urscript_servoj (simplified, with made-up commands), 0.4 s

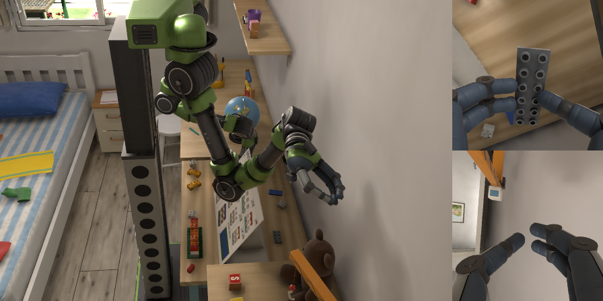R joints 35 17 137 -69 -86 -86, 384 -636 678, 41 -86 -30, 85 48 -20, 6, tips 0 -12 146, 12 11 147, -12 11 147. L joints -22 -22 106 -42 -78 -95, 337 199 132, 1 2 -100, 54 84 3, 21, tips 0 19 128, 12 -19 130, -12 -19 130. Torso joints 785. Base. Camera 73 -1266 1305, 9 79 -61, 100 -9 2
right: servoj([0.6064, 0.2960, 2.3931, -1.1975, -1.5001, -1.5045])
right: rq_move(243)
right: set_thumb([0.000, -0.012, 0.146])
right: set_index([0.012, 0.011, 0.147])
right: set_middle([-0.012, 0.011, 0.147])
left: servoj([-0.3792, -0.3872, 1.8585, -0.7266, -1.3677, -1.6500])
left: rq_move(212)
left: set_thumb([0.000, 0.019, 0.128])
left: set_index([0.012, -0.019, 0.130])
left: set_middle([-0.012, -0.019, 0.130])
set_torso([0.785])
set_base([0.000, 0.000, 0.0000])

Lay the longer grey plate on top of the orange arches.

right: servoj([0.6050, 0.2966, 2.3916, -1.1985, -1.5004, -1.5042])
left: servoj([-0.5533, -0.5800, 2.0236, -0.7324, -1.3560, -1.6245])
left: rq_move(242)
left: set_thumb([0.000, 0.016, 0.127])
left: set_index([0.012, -0.017, 0.129])
left: set_middle([-0.012, -0.017, 0.129])
